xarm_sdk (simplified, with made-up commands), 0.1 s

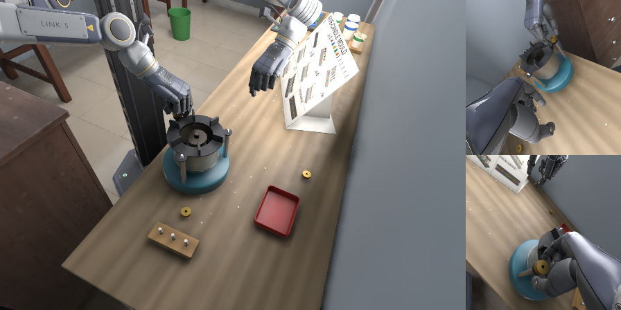R 341 -16 169, -1 0 -100, 66 75 -1, 19, tips 15 23 124, 15 70 125, 6 44 74, -10 40 66, -22 39 60. L 386 234 193, 0 0 -100, -26 97 0, 21, tips 15 -22 124, 15 -72 125, 6 -44 74, -10 -40 66, -21 -39 59. Base. Camera 847 -221 649, -48 41 -77, 55 83 10
right.set_servo_cartesian([340.6, -16.5, 169.2, -179.6, -0.2, 138.4])
right.set_gripper_position(167)
right.move_thumb(15.4, 23.3, 124.4)
right.move_index(15.1, 70.5, 125.5)
right.move_middle(6.3, 43.7, 74.0)
right.move_ring(-9.8, 40.2, 65.9)
right.move_little(-21.7, 39.4, 59.6)
left.set_servo_cartesian([385.6, 233.7, 192.8, 179.9, -0.1, -164.9])
left.set_gripper_position(183)
left.move_thumb(15.0, -22.1, 124.3)
left.move_index(14.9, -71.8, 125.0)
left.move_middle(6.1, -43.8, 74.1)
left.move_ring(-9.9, -40.2, 65.6)
left.move_little(-21.5, -39.1, 59.3)
base.move(0.0, 0.0, 0.0)

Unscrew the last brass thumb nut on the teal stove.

right.set_servo_cartesian([341.8, -16.0, 169.6, -179.8, 0.4, 115.8])
right.set_gripper_position(166)
right.move_thumb(15.3, 23.1, 124.4)
right.move_index(15.0, 70.1, 125.4)
right.move_middle(6.3, 43.9, 74.3)
right.move_ring(-9.9, 40.2, 65.8)
right.move_little(-21.6, 39.4, 59.7)
left.set_servo_cartesian([385.6, 234.1, 192.6, 180.0, -0.1, -164.9])
left.set_gripper_position(181)
left.move_thumb(15.1, -22.1, 124.4)
left.move_index(14.8, -71.3, 125.0)
left.move_middle(6.0, -44.0, 74.4)
left.move_ring(-9.9, -39.8, 65.5)
left.move_little(-20.8, -39.3, 58.9)
base.move(-0.2, 0.0, 0.0)
